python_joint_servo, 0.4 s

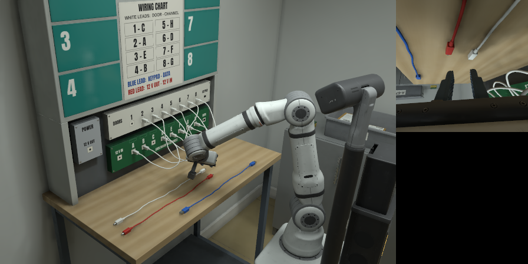R joints -30 7 115 -47 78 122, 470 53 60, 22 -70 -68, 96 29 1, 28. Torso joints 289. Base. Camera -236 1134 774, 52 -75 -41, -81 -58 2
arm.servo_j([-0.524, 0.114, 2.007, -0.823, 1.353, 2.132])
arm.gripper.move(0.028)
torso.move(0.289)
base.move(0.000, 0.000, 0.000)

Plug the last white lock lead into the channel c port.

arm.servo_j([-0.487, 0.216, 1.910, -0.802, 1.383, 2.166])
